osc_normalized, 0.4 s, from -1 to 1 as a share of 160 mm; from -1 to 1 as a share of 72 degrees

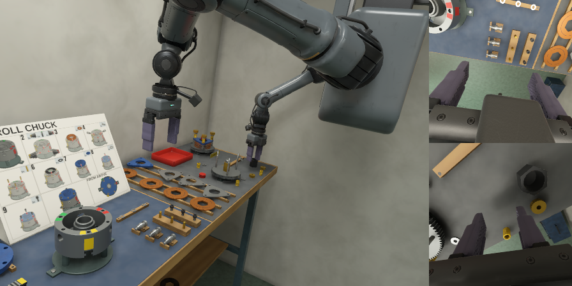R 419 -426 919, 0 0 -100, -39 -92 0, 48. L 447 293 1130, 0 0 -100, 0 -100 0, 94. Base. Camera -32 927 1376, 43 -86 -28, -87 -48 14

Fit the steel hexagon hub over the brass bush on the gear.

[0.005, -0.041, 0.024, 0.000, 0.000, 0.000, -0.02, 0.000, 0.000, 0.000, 0.000, 0.000, 0.000, -1.00, 0.000, 0.000, 0.000]
